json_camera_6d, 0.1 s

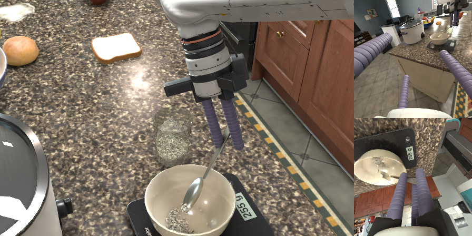R 90 37 845, 29 89 34, 52 -45 73, 24. L 248 284 449, -84 -27 48, 54 -55 64, 116. Camera 735, 1 -75 -66
{"right": {"position": [0.090, 0.037, 0.845], "rotation": [-0.803, 0.035, 0.595, 0.519, -0.447, 0.728], "gripper": 0.024}, "left": {"position": [0.248, 0.284, 0.449], "rotation": [-0.089, -0.792, -0.605, 0.541, -0.548, 0.638], "gripper": 0.116}}

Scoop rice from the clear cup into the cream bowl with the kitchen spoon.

{"right": {"position": [0.093, 0.042, 0.860], "rotation": [-0.896, -0.024, 0.444, 0.416, -0.397, 0.818], "gripper": 0.000}, "left": {"position": [0.248, 0.283, 0.449], "rotation": [-0.089, -0.792, -0.604, 0.541, -0.547, 0.638], "gripper": 0.116}}
